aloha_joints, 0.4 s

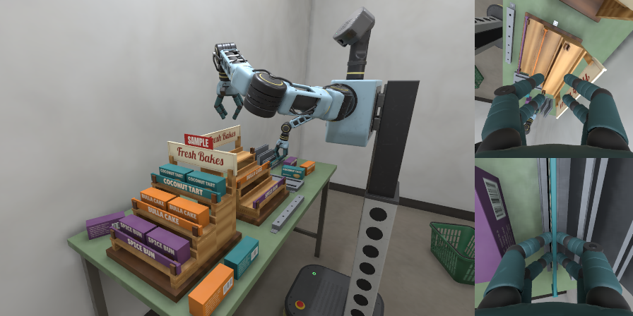R joints 69 59 -101 70 87 -49 14, 522 -431 23, 18 0 -98, 98 0 18, 0, tips 19 -8 130, 19 8 130, -19 9 131, -19 -8 131. L joints 103 69 -76 105 109 -101 -117, 444 279 408, 9 -22 -97, 93 38 0, 28, tips 19 22 131, 19 -22 131, -19 -22 131, -19 22 131. Torso joints 759. Base. Camera -95 1050 532, 52 -80 -31, -84 -55 0
[1.796, 1.206, -1.332, 1.840, 1.897, -1.762, -2.034, 0.25, 0.019, 0.022, 0.131, 0.019, -0.022, 0.131, -0.019, -0.022, 0.131, -0.019, 0.022, 0.131, 1.197, 1.035, -1.757, 1.222, 1.513, -0.854, 0.237, 0.00, 0.019, -0.008, 0.130, 0.019, 0.008, 0.130, -0.019, 0.009, 0.131, -0.019, -0.008, 0.131, 0.759, 0.000, 0.000, 0.000]

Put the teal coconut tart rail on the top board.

[1.796, 1.207, -1.331, 1.842, 1.897, -1.762, -2.034, 0.24, 0.019, 0.022, 0.131, 0.019, -0.022, 0.131, -0.019, -0.022, 0.131, -0.019, 0.022, 0.131, 1.362, 1.193, -1.687, 1.492, 1.450, -1.074, 0.338, 0.00, 0.019, 0.006, 0.123, 0.019, -0.014, 0.118, -0.019, -0.015, 0.117, -0.019, 0.015, 0.117, 0.759, 0.000, 0.000, 0.000]
